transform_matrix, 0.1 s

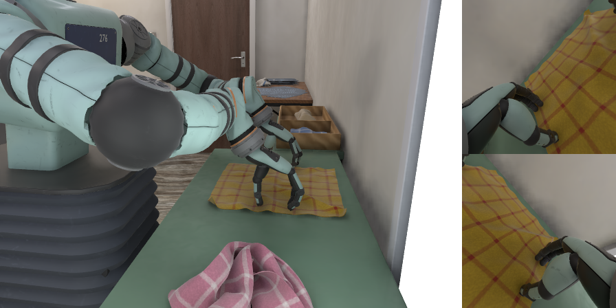R 475 -48 14, -1 0 -100, 100 -1 -1, 45, tips 13 10 105, 17 68 105, 3 69 105. L 481 177 14, -1 -1 -100, -100 4 1, 46, tips 13 -10 105, 18 -68 105, 3 -69 105. Base. Camera 489 -668 297, -15 95 -29, 99 15 -1
right matrix: 0.009 1.000 -0.013 0.475 1.000 -0.009 -0.003 -0.048 -0.003 -0.013 -1.000 0.014; gripper: 0.045; thumb: 0.013 0.010 0.105; index: 0.017 0.068 0.105; middle: 0.003 0.069 0.105
left matrix: -0.043 -0.999 -0.006 0.481 -0.999 0.043 -0.008 0.177 0.008 0.005 -1.000 0.014; gripper: 0.046; thumb: 0.013 -0.010 0.105; index: 0.018 -0.068 0.105; middle: 0.003 -0.069 0.105
base: 0.000 0.000 0.000

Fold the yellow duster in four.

right matrix: 0.009 1.000 -0.011 0.475 1.000 -0.009 -0.002 -0.048 -0.002 -0.011 -1.000 0.013; index: 0.017 0.069 0.105
left matrix: -0.044 -0.999 -0.004 0.481 -0.999 0.044 -0.008 0.177 0.008 0.004 -1.000 0.013
